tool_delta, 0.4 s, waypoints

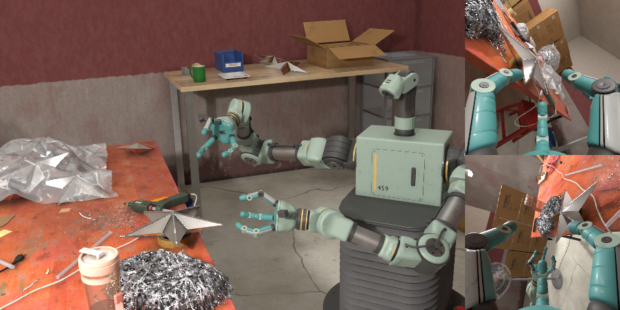R -94 450 1577, -41 27 -87, 22 96 19, 89, tips 0 -52 147, 45 26 147, -45 26 147. L 0 585 1359, -98 -10 17, 10 -99 -1, 70, tips 0 43 147, 37 -21 147, -37 -21 147. Camera 1378, -2 29 96, 100 5 0

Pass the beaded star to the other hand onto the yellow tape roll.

done
